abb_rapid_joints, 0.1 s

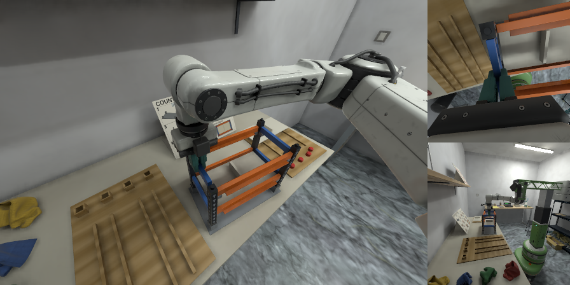R joints 54 91 -85 132 96 -94 -93, 737 25 265, -3 1 -100, -14 -99 0, 11. Torso joints 479. Base. Head -37 43. Camera 508 145 586, 58 -44 -68, -60 -80 0
MoveAbsJ [54.0,90.5,-84.5,132.5,95.9,-93.7,-93.1], vmax, fine, tool0;
g_MoveTo 11.0;
Set_torso [479.4];
Set_base [0.0,0.0,0.0];
Set_head [-37.2,43.0];

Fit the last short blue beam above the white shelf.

MoveAbsJ [54.5,89.5,-86.7,134.1,92.0,-92.5,-92.3], vmax, fine, tool0;
g_MoveTo 0.0;
Set_torso [481.4];
Set_base [0.0,-0.1,0.0];
Set_head [-37.3,42.8];
